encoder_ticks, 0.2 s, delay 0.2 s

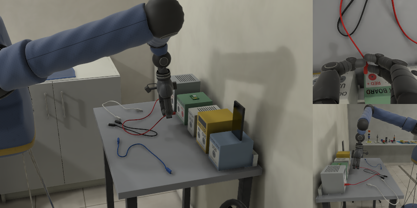R joints 113 25 -118 112 -66 6 97, 731 -70 56, 12 0 -99, 22 97 3, 0, tips 0 -9 159, 15 7 160, -15 18 159. Torso joints 574. Camera 182 -1455 778, 31 86 -41, 94 -34 0
3338,2336,709,3318,1299,2119,3153,0,0,-9,159,15,7,160,-15,18,159,574

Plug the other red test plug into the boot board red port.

3320,2308,708,3258,1295,2164,3102,0,0,0,154,15,-1,156,-15,13,157,574
